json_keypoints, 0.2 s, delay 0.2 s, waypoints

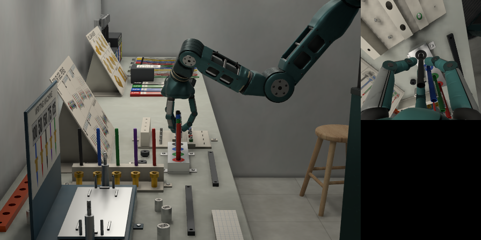R 321 425 90, 0 0 -100, -100 -7 0, 20, tips 0 -18 152, 16 9 152, -16 9 153. Base. Camera -1227 1226 564, 86 -45 -25, -46 -89 1
{"arm": {"points": [320.7, 424.5, 209.7, 340.9, 426.1, 89.8, 301.1, 423.1, 89.7], "thumb": [0.0, -18.3, 152.3], "index": [15.8, 9.1, 152.4], "middle": [-15.8, 9.1, 152.6]}, "base": [0.0, 0.0, 0.000]}

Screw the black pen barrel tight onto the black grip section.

{"arm": {"points": [321.1, 424.0, 235.1, 342.1, 426.3, 115.1, 299.9, 422.9, 115.1], "thumb": [0.0, -19.1, 152.3], "index": [17.0, 9.5, 152.4], "middle": [-17.2, 10.1, 152.7]}, "base": [0.3, 0.0, 0.000]}
